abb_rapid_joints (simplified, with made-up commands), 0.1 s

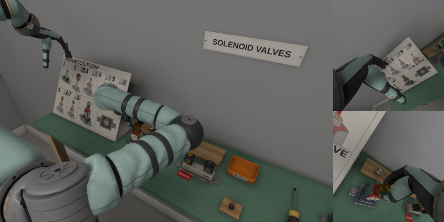R joints 84 39 -68 117 102 -138 160, 469 -58 108, 0 0 -100, 94 -35 0, 20, tips 13 23 105, 20 55 105, 6 55 105. L joints 150 78 -91 128 141 -109 124, 360 154 369, 0 0 -100, -98 -19 0, 81, tips 13 10 103, 18 -89 104, 3 -90 105. Torso joints 232. Base. Camera -1 -476 617, 70 41 -58, 52 -86 1
T_ROB_R: MoveAbsJ [84.5,38.7,-67.9,116.6,102.2,-137.8,160.2], v10, fine, tool0;
T_ROB_R: g_MoveTo 19.7;
T_ROB_R: Set_thumb [12.7,22.7,104.6];
T_ROB_R: Set_index [19.7,54.7,105.2];
T_ROB_R: Set_middle [5.9,55.3,105.0];
T_ROB_L: MoveAbsJ [149.7,78.0,-90.9,128.1,141.0,-109.2,123.8], v10, fine, tool0;
T_ROB_L: g_MoveTo 80.6;
T_ROB_L: Set_thumb [12.7,10.3,103.3];
T_ROB_L: Set_index [17.8,-89.0,104.3];
T_ROB_L: Set_middle [3.4,-89.5,105.3];
Set_torso [232.0];
Set_base [0.0,0.0,0.0];

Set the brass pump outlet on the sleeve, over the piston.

T_ROB_R: MoveAbsJ [78.6,40.5,-62.2,119.3,93.2,-130.7,141.7], v300, fine, tool0;
T_ROB_R: g_MoveTo 23.5;
T_ROB_R: Set_thumb [12.6,20.6,104.6];
T_ROB_R: Set_index [19.7,57.1,105.3];
T_ROB_R: Set_middle [5.9,57.8,105.0];
T_ROB_L: MoveAbsJ [149.7,77.8,-90.9,128.1,140.9,-109.2,123.9], v10, fine, tool0;
